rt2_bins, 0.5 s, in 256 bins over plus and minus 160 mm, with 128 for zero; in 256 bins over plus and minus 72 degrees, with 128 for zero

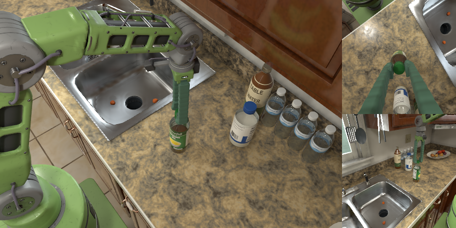R 586 -57 231, 0 0 -100, 43 90 0, 34. Camera 196 -503 1050, 36 45 -82, 78 -63 0

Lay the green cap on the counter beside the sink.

0 128 128 152 128 128 128 255
